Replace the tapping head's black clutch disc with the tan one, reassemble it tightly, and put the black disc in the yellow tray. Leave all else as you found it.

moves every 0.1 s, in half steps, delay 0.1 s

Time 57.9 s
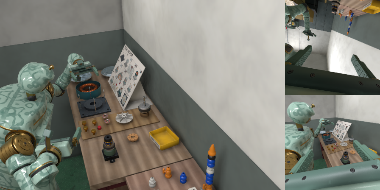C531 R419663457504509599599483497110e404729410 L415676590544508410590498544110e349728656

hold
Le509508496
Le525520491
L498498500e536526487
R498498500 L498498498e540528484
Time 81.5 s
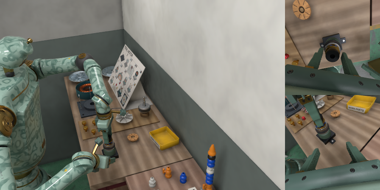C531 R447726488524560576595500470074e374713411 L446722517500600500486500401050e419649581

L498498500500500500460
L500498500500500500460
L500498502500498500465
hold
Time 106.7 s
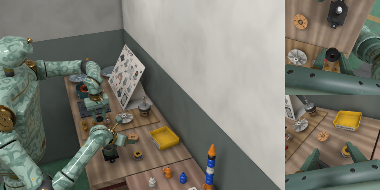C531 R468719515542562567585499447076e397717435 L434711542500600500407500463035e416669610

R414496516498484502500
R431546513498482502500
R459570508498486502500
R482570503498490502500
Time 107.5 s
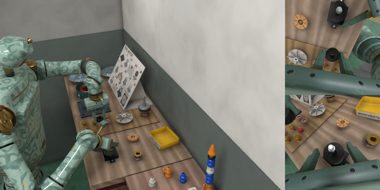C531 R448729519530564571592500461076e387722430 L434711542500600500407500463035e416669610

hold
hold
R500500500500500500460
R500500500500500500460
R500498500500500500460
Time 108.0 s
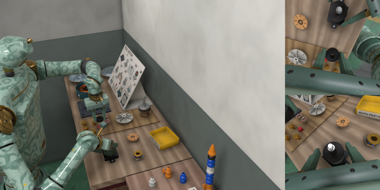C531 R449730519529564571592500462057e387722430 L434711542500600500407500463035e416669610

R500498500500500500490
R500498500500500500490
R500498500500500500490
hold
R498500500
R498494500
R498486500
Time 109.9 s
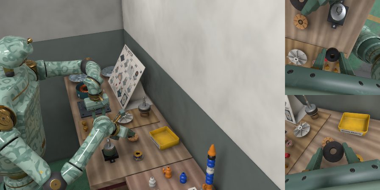C531 R474721528543565563582500443055e404715443 L434711542500600500407500463035e416669610

R598526534500522498500e544464551
R598526534500522498500e545460556
R600526532500524498500e543456565
R600526534500524500500e541448576
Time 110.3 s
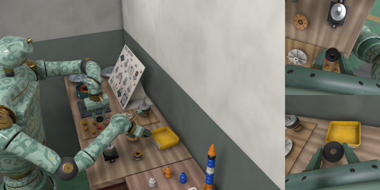C531 R496727535553565555572500430055e414707454 L434712542500600500407500463035e416669610

R594522533502522500500e535446587
R587520528500520498500e525442597
R569516521500516498500e516444595
R545510514500512498500
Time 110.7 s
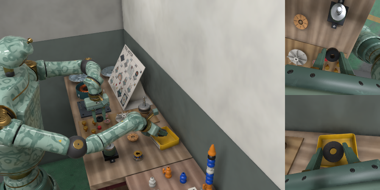C531 R515732542560565547561500421055e422695472 L434711542500600500407500463035e416668610

R524506508500508498500
R509502502
hold
hold
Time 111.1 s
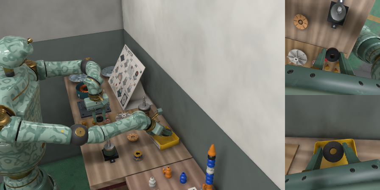C531 R520734543563564544557500418055e423688484 L434711542500600500407500463035e416669610

hold
R496506501
R494514501
R494526501
R496532501
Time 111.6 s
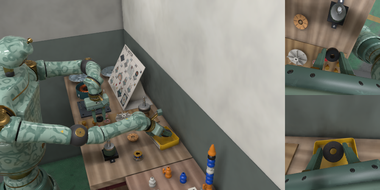C531 R519735544563564544557500418055e422689484 L434711542500600500407500463035e416669610

R498534500
R500532500
R498522500
R494514501
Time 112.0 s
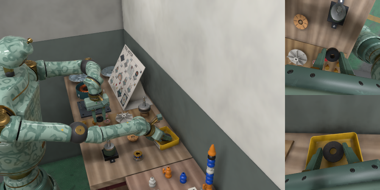C531 R519743544563564544557500418055e421688490 L434711542500600500407500463035e416669610

hold
hold
hold
R498502500500500500510
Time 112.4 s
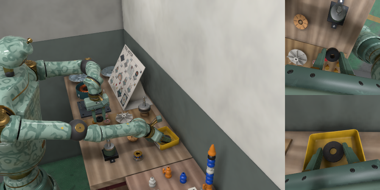C531 R518744544563564544557500418055e420688491 L434711542500600500407500463035e416669610

R498502500500500500508
hold
hold
R500498498
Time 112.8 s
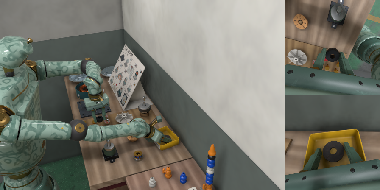C531 R518744544563564544557500418063e420688491 L434711542500600500407500463035e416669610

R502494498
R504488499
R502480502
R498476500500498500500
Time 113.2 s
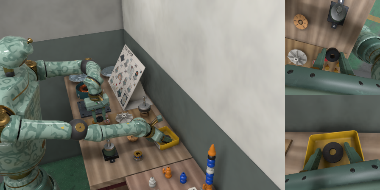C531 R519743544563564544557500418063e421687492 L434711542500600500407500463035e416669610

R489470498500492500500
R478462500502482498500
R460466502504474497500
R445474500504466499500
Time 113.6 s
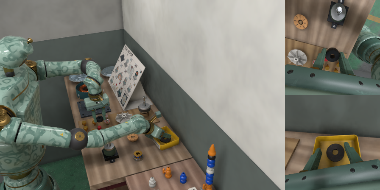C531 R516736544559564549564500423063e422692481 L434711542500600500407500463035e416669610

R433484499504462499500
R425488500504462497500
R416494498504460497500
R410496497506460499500
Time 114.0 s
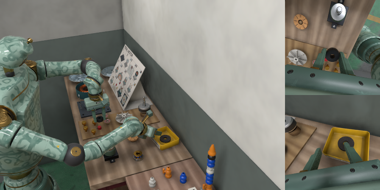C531 R502733544545562564582500442063e421698465 L434711542500600500407500463035e416669610

R412498496506460499500
R420500497504460497500
R428502497504462499500
R436504498504468499500
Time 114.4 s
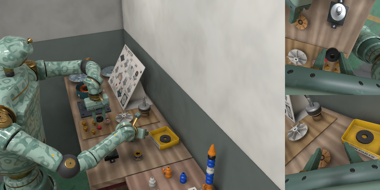C531 R484733543526559576595500468063e417702452 L434711542500600500407500463035e416669610

R453510499504476499500
R467512500502484500500
R484508499
hold
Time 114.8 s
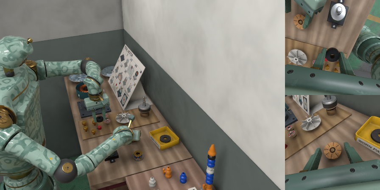C531 R475735543515558580598500482063e415704449 L434711542500600500407500463035e416669610

hold
hold
R499506504500500500513
R500516508
R500524512
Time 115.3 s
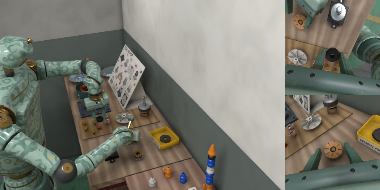C531 R475737543514558580598500482075e415705449 L434711542500600500407500463035e416669610

R501526514
R499524515
R500518510
R499508506
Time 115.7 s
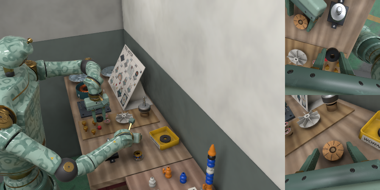C531 R475742546514558580598500482076e414706452 L434711542500600500407500463035e416669610

hold
R500500500
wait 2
R500498500500500500460
R500498500500500500460
R500498500500500500460
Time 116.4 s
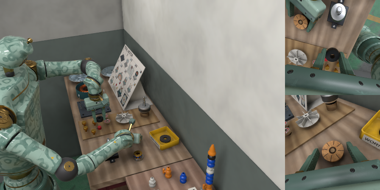C531 R476743547514558580598500482076e414707454 L434711542500600500407500463035e416669610

hold
hold
hold
R498498500500500500460
R498498500500500500490
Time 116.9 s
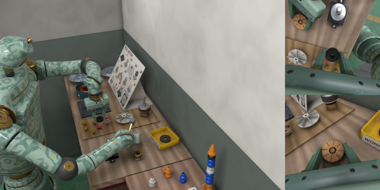C531 R476743547514558580598500482057e414707454 L434711542500600500407500463035e416669610

R500498500500500500490
R500498500502500500490
hold
hold
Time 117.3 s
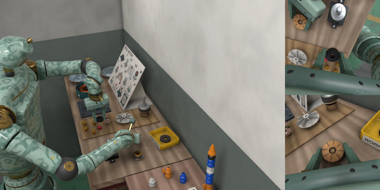C531 R476743547514557581598500482057e414707454 L434711542500600500407500463035e416669610

hold
R498494498
R498488498
R500482500
R498476500
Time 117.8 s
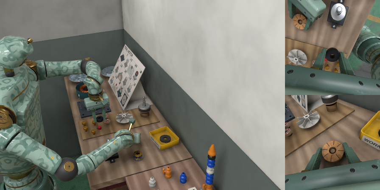C531 R476742547514557581598500482057e414707453 L434711542500600500407500463035e416669610

R498468500
R495460497500502500500
R488446490500504500500
R479438477500506500500
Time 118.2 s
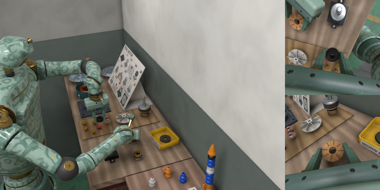C531 R475736546515557581598500482057e415704451 L434711542500600500407500463035e416669610

R465436464500506500500
R450444451500506500500
R440458440500506500500
R435470435500506500500
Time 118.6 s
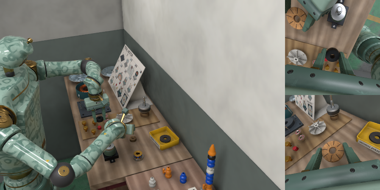C531 R469723539519557580597500477057e414701439 L434711542500600500407500463035e416669610

R433478435500506502500
R435482437500504502500
R445490445500504502500
R455496458500504500500
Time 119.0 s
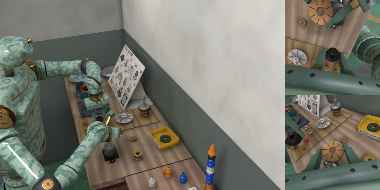C531 R455718525523557579596500472057e404699422 L434711542500600500407500463035e416669610

R470504473
R485506485
hold
R498502498
